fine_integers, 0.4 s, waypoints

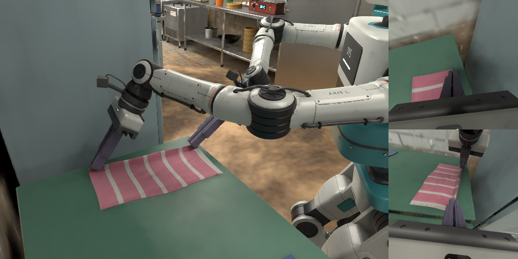R 532 173 905, 58 58 -57, 70 -71 0, 3. L 741 337 906, 45 35 -82, 61 -79 0, 2. Camera 353 887 1353, 21 -85 -48, -97 -24 0
53196,17280,90550,-23229,-9577,-12076,259,74112,33671,90607,-26741,-9151,-8439,222

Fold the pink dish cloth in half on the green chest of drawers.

53319,17216,90533,-23243,-9574,-12073,1159,74263,33595,90585,-26750,-9142,-8455,1222
